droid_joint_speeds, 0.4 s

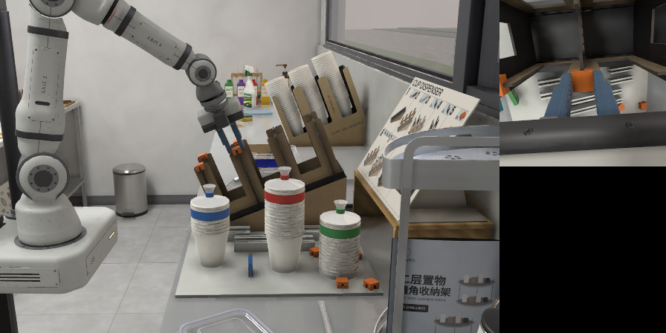R joints -22 3 121 10 32 -80, 495 194 243, 34 23 -91, 93 4 36, 23. Torso joints 556. Camera 602 -1214 573, -5 96 -26, 100 5 -1

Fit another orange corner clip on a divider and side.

[0.00, 0.01, 0.00, 0.01, -0.01, -0.01, 0.65, 0.000]
